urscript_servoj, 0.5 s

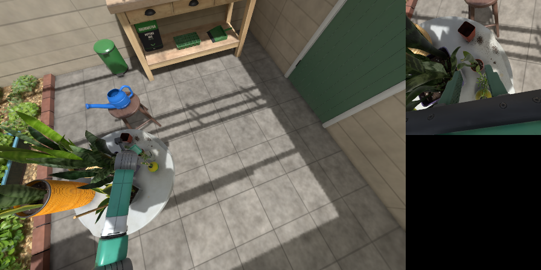R joints 80 -42 -85 89 -16 -59 131, 420 404 808, 40 43 -81, 74 -67 0, 42. Torso joints 315. Camera 256 3 1523, 36 2 -93, 5 -100 0
servoj([1.3971, -0.7360, -1.4846, 1.5478, -0.2758, -1.0381, 2.2932])
rq_move(157)
set_torso([0.315])

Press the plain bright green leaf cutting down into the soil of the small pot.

servoj([1.4218, -0.7479, -1.5014, 1.5271, -0.2894, -1.0328, 2.2942])
